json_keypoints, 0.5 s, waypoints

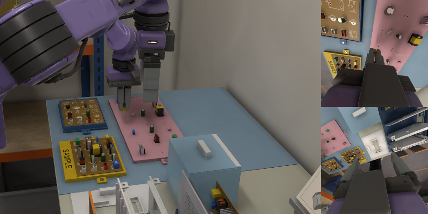R 413 -240 1115, 0 0 -100, -28 -96 0, 94. L 484 154 877, 1 0 -100, 99 -10 1, 8. Base. Camera 106 -1045 1484, 35 83 -44, 93 -36 4
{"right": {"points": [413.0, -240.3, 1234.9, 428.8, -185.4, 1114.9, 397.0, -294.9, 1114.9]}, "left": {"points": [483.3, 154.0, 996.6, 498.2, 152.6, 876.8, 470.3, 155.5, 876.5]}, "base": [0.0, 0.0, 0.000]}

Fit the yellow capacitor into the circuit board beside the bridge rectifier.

{"right": {"points": [412.9, -240.0, 1235.1, 428.7, -185.3, 1115.1, 397.0, -294.8, 1115.2]}, "left": {"points": [434.9, 305.1, 989.1, 447.4, 304.4, 869.1, 422.3, 306.9, 869.1]}, "base": [0.1, 0.0, 0.000]}
